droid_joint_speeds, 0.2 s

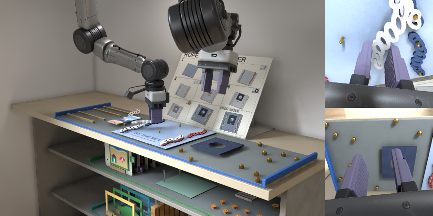R joints -39 33 -10 140 23 -107 22, 106 -282 217, -26 -5 -97, -17 99 0, 36. L joints 17 25 -86 100 19 -77 53, 202 57 53, 1 0 -100, 47 88 0, 22. Torso joints 685. Base. Camera -747 -977 415, 67 71 -22, 72 -69 0

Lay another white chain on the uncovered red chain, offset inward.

[0.00, 0.00, 0.00, -0.01, 0.00, 0.01, 0.00, 0.62, -0.01, -0.68, 0.40, -0.62, 0.03, -0.21, 0.64, 1.00, 0.003, 0.000, 0.000, 0.00]
